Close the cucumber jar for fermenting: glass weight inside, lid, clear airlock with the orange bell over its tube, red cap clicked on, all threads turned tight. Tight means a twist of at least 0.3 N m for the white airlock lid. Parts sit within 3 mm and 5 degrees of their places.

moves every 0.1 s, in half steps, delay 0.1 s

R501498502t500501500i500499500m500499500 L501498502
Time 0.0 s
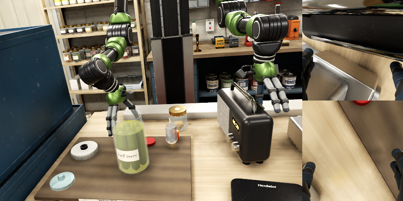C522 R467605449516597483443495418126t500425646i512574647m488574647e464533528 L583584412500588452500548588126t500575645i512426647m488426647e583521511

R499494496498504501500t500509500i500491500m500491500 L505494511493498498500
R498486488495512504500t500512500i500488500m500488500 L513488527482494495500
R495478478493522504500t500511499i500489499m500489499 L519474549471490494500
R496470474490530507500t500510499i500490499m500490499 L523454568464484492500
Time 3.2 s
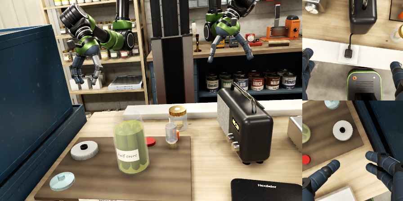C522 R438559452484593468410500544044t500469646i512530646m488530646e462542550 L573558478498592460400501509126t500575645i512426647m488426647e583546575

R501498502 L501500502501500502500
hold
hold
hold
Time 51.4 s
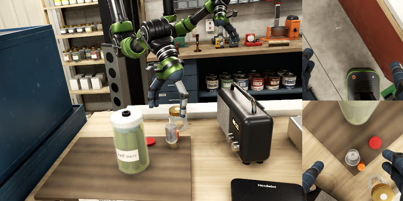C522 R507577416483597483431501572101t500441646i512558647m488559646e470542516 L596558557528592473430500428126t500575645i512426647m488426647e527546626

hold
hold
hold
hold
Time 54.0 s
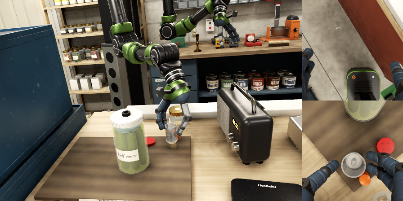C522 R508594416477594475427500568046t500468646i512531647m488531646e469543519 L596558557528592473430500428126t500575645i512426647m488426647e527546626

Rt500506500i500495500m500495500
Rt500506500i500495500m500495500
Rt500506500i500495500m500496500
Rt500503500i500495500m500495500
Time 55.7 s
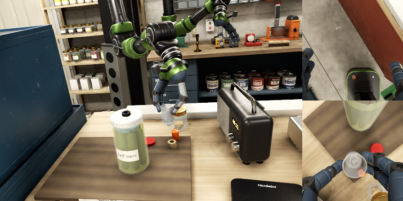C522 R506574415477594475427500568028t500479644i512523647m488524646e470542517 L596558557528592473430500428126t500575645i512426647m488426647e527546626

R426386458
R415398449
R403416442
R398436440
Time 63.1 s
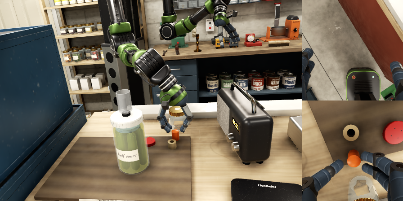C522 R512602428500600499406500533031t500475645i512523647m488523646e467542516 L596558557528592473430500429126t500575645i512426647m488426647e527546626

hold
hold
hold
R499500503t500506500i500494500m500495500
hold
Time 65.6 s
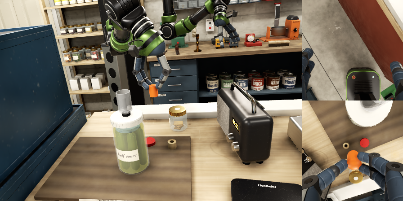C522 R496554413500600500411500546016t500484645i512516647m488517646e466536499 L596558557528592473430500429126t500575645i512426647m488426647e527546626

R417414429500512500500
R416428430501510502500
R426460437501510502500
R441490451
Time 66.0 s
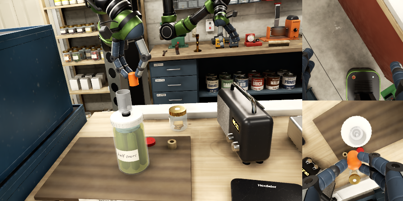C522 R484541402500600500414500551016t500484645i512516647m488517646e463529487 L596558557528592473430500429126t500575645i512426647m488426647e527546626

R461506470498506501500
hold
hold
hold
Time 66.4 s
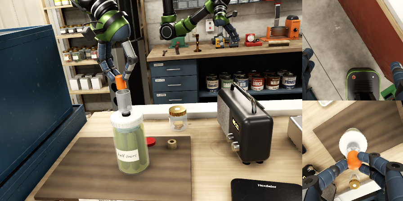C522 R477541396500600500416500554016t500484645i512516647m488517646e460526482 L596558557528592473430500428126t500575645i512426647m488426647e527546626

hold
hold
R501510504503500501500
R503520503507500502500t500509497i500491497
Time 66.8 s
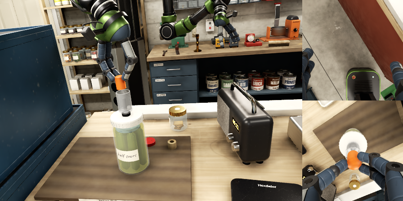C522 R477541396500600500416500554016t500484645i512516647m488517646e460526482 L596558557528592473430500428126t500575645i512426647m488426647e527546626

R503530503
R503532503
R501530504
R501524504
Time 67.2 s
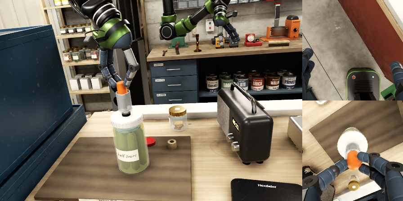C522 R478546396499600503416498554016t500484645i512516647m488517646e461526482 L596558557528592473430500429126t500575645i512426647m488426647e527546626

hold
hold
R499502503
hold
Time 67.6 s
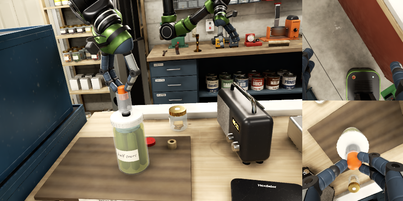C522 R478549396499600503416498554016t500484645i512516647m488517646e461527483 L596558557528592473430500428126t500575645i512426647m488426647e527546626

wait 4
R501496504
R502496506
hold
hold
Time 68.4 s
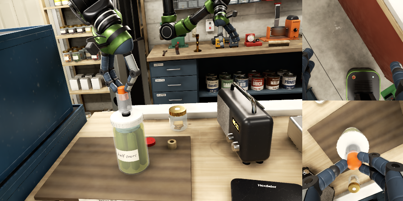C522 R478549396499600503416498554016t500484645i512516647m488517646e461527483 L596558557528592473430500428126t500575645i512426647m488426647e527546626

hold
Rt500507498i500493498m500494498
R499500503t500502499i500498499m500498499
Rt500499500i500501500m500501500
Rt500498500i500502500m500502500
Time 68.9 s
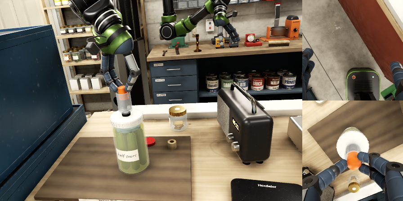C522 R478549396499600503416498554016t500483645i512516647m488517646e461527484 L596558557528592473430500428126t500575645i512426647m488426647e527546626

Rt500497500i500503500m500503500
Rt500496500i500504500m500504500
Rt500488500i500512500m500512500
R500494506t500484500i500516500m500515500
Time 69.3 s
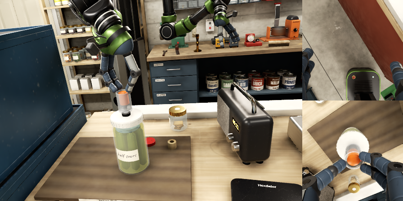C522 R478549396499600503416498554024t500480645i512520647m488520646e461527484 L596558557528592473430500428126t500575645i512426647m488426647e527546626

R506478519500498500500t500487500
R511466536m500507500
R519490561496492499500t500497500
R526532584494486500500
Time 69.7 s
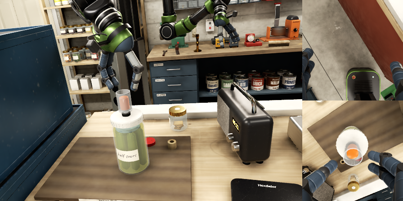C522 R479547398499600503415498553053t500464645i512535647m488535646e461528484 L596558557528592473430500428126t500575645i512426647m488426647e527546626

R529574594492478500500
R531598593490470501500
R528606585487462500500
R523608575485456500500
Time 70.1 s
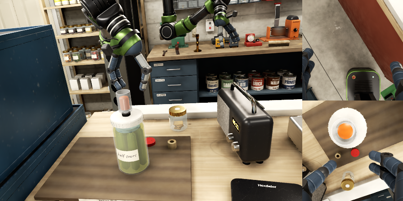C522 R483555411499600498411500545055t500463645i512536647m488536647e462536498 L596558557528592473430500428126t500575645i512426647m488426647e527546626

R519602563483454499500
R514596552481454500500
R514590544481454500500
R509584537482452501500
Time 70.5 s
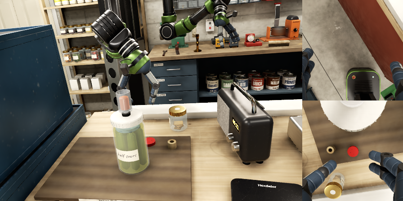C522 R486572421500599490402502522055t500463645i512536647m488536647e461542513 L596558557528592473430500428126t500575645i512426647m488426647e527546626

R509580531482452501500
R506576525482452501500
R504572520483452499500
R503568516483454499500
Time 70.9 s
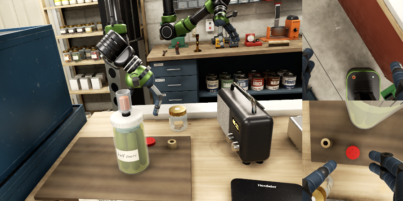C522 R488585426503598480400502495055t500463645i512536647m488536647e460544521 L596558557528592473430500428126t500575645i512426647m488426647e527546626

R502560512484458501500
R500550508485464500500
R499532504490474501500
hold
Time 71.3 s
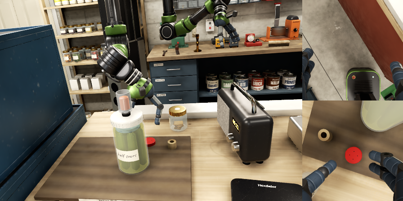C522 R488595427509596473404501472055t500463645i512536647m488536647e460544524 L596558557528592473430500429126t500575645i512426647m488426647e527546626

hold
R499500503
hold
hold
hold
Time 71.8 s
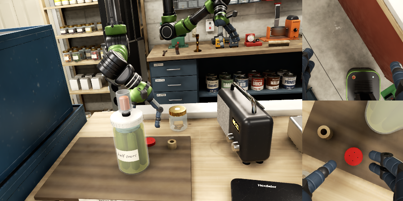C522 R488597428510595471406500466055t500463645i512536647m488536647e460544524 L596558557528592473430500428126t500575645i512426647m488426647e527546626

hold
R498500501
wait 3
R501510496512500505500
R503522491524500509500t500504500i500497500m500497500
R507532487533500513500t500502500
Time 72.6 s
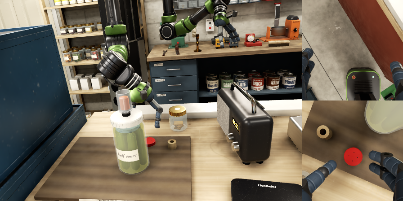C522 R488598427510596472406500466055t500463645i512536647m488536647e460544523 L596558557528592473430500428126t500575645i512426647m488426647e527546626

R505538488538500515500t500504500i500496500m500497500
R504538492536502514500t500501500i500499500m500499500
R501536497529500512500
R500530500519500509500t500499500
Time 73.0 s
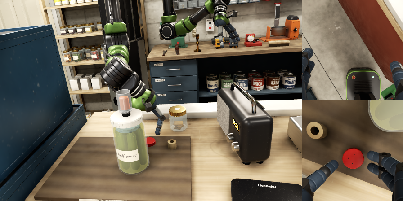C522 R489604425503600491406499466049t500467645i512533647m488533647e462541510 L596558557528592473430500429126t500575645i512426647m488426647e527546626

R499524503
hold
hold
R501502502
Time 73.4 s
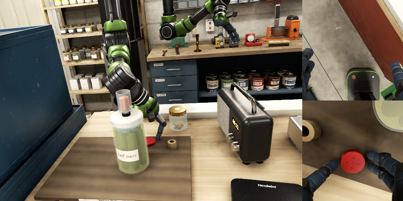C522 R489609425499600499406499466050t500466645i512533647m488533647e463539505 L596558557528592473430500429126t500575645i512426647m488426647e527546626

hold
hold
hold
R499498503
R499496503
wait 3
Rt500504500i500495500m500496500
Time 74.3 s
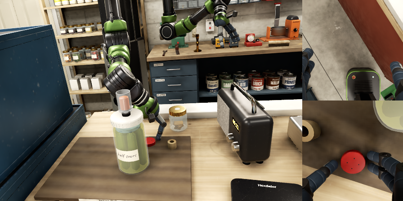C522 R489609425499600499406499466050t500466645i512533647m488533647e463539505 L596558557528592473430500428126t500575645i512426647m488426647e527546626

Rt500505500m500495500
R501498502t500505500i500495500m500495500
Rt500505500i500495500m500495500
Rt500505500i500494500m500495500
Rt500501500i500499500m500499500
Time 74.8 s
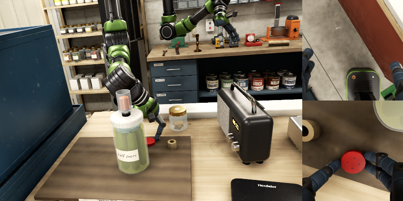C522 R489609425499600499406499466040t500471645i512528647m488528647e463539505 L596558557528592473430500428126t500575645i512426647m488426647e527546626

Rt500503499i500497499m500497499
Rt500505499
R499494503i500496499m500496499
R499476503t500505499
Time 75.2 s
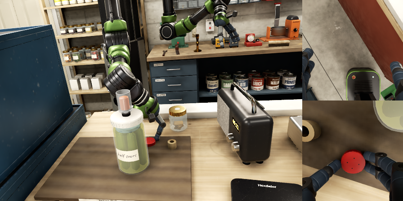C522 R489609425499600499406499466038t500472646i512527647m488527647e463539505 L596558557528592473430500428126t500575645i512426647m488426647e527546626

R499452503500502500500i500496499
R498420501500504500500
R497392499500508500500
R497372497500512500500
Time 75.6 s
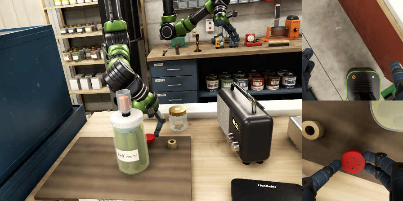C522 R489603425499600499406499466037t500472646i512526647m488527647e463539505 L596558557528592473430500428126t500575645i512426647m488426647e527546626

R496360493500518500500
R494356487500524500500
R490354480500530500500
R485356473500538500500
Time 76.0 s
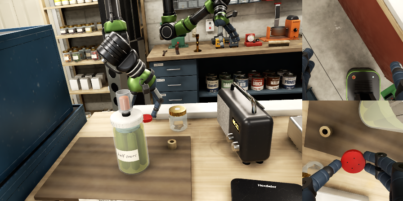C522 R488582424499600499403499475037t500472646i512526647m488527647e462539505 L596558557528592473430500428126t500575645i512426647m488426647e527546626

R483360465502544499500
R480372456502548499500
R477386446500548500500
R472404437500550500500
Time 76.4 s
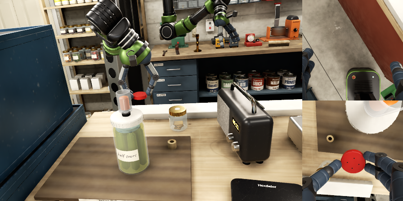C522 R486560418499600500400499497037t500472646i512526647m488527647e462536498 L596558557528592473430500428126t500575645i512426647m488426647e527546626

R470424430500550500500
R468446424500550500500
R468468424500550500500
R471486432498544501500
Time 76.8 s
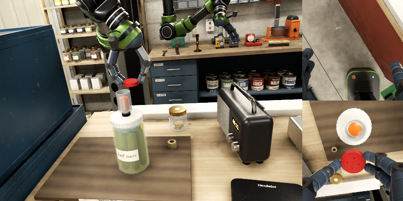C522 R482547407499600501403499524037t500472646i512526647m488527647e461530488 L596558557528592473430500429126t500575645i512426647m488426647e527546626

R475498445498536501500
R483502465498524501500
hold
hold
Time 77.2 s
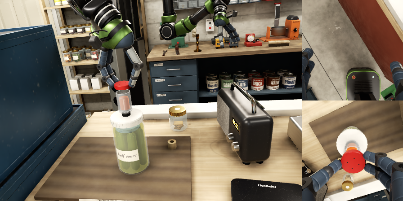C522 R478546397499600501410498544037t500472646i512526647m488527647e460527483 L596558557528592473430500429126t500575645i512426647m488426647e527546626

hold
hold
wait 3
R501496504
hold
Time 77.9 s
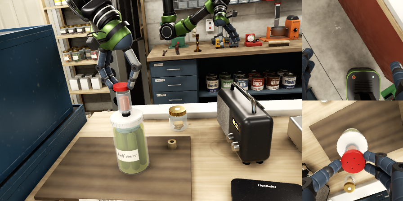C522 R477546397499600501411499546037t500472646i512526647m488527647e460527483 L596558557528592473430500428126t500575645i512426647m488426647e527546626

hold
R499504503499500496500
R498510501498500492500
R496518499
R496518499
R498518501
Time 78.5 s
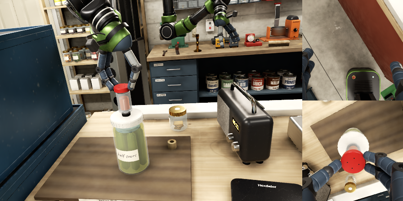C522 R477548396501600500411501546037t500472646i512526647m488527647e459527483 L596558557528592473430500428126t500575645i512426647m488426647e527546626

R499514504
R499510504
hold
hold
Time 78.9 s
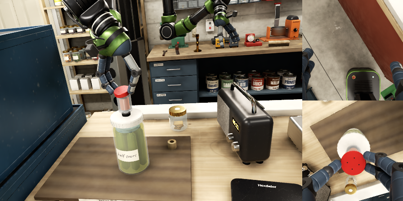C522 R477550396502600500411502546037t500472645i512526647m488527646e459528484 L596558557528592473430500429126t500575645i512426647m488426647e527546626

hold
R502500506
R502498508
hold
hold
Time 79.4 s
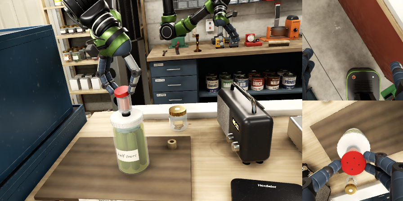C522 R477550396502600500411502546037t500472645i512526647m488527646e459528484 L596558557528592473430500428126t500575645i512426647m488426647e527546626

hold
R501500504
R501504504
hold
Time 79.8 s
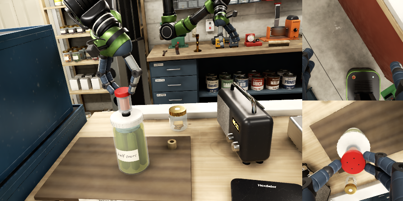C522 R477550397502600500411502546037t500472645i512526647m488527646e459528485 L596558557528592473430500429126t500575645i512426647m488426647e527546626

hold
hold
R499506504t500508498i500494499m500494499
R499512504t500520493i500485496m500485496
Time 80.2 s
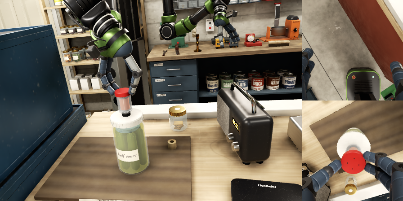C522 R478551397502600500411502546037t500472645i512526647m488527647e459528485 L596558557528592473430500428126t500575645i512426647m488426647e527546626

R499518504t500532486i500475491m500475491
R499522504t500536482i500471489m500470489
R499526504i500471489m500470489
R499526504502500499500
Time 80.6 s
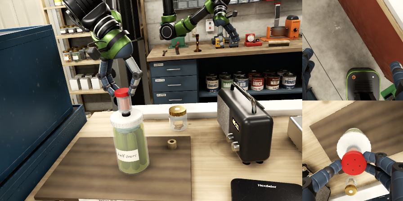C522 R478552397502600499411502546034t500475644i512526646m488526646e459528485 L596558557528592473430500428126t500575645i512426647m488426647e527546626

R499518503
R499508503
R499506504
hold
